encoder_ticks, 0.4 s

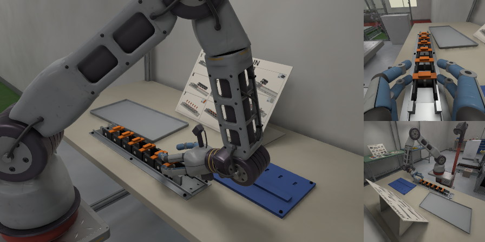R joints 40 42 122 46 79 -77, 641 -58 899, -1 93 -37, 100 0 -1, 51, tips 18 -33 147, 18 34 146, -18 34 146, -18 -34 146. Torso joints 378. Base. Camera 154 -574 1341, 64 64 -42, 71 -70 3
2501,2530,3437,2574,2942,1167,51,18,-33,147,18,34,146,-18,34,146,-18,-34,146,378,0,0,2048

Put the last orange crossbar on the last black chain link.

2501,2530,3437,2573,2941,1169,65,18,-40,147,18,41,146,-18,37,146,-18,-37,146,378,0,0,2048
